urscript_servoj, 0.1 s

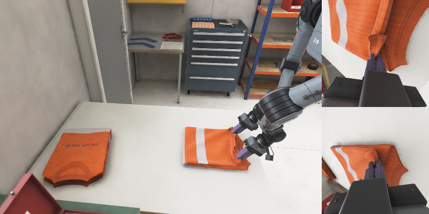R joints -9 23 -64 97 46 -47 115, 303 -97 53, 56 -1 -83, -83 1 -56, 7. L joints 62 9 -142 98 -29 -68 79, 311 87 53, 56 0 -83, -83 1 -56, 6. Torso joints 616. Base. Camera 637 830 869, 8 -81 -58, -100 -9 0
servoj([-0.1570, 0.4018, -1.1102, 1.6859, 0.8107, -0.8220, 2.0124]) # right
rq_move(236) # right
servoj([1.0734, 0.1492, -2.4724, 1.7028, -0.5004, -1.1948, 1.3704]) # left
rq_move(238) # left
set_torso([0.616])
set_base([0.000, 0.000, 0.0000])

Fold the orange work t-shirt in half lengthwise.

servoj([-0.1616, 0.3911, -1.1077, 1.6535, 0.7966, -0.7979, 2.0295]) # right
rq_move(244) # right
servoj([1.0596, 0.1320, -2.4963, 1.6761, -0.4721, -1.1882, 1.3687]) # left
rq_move(235) # left
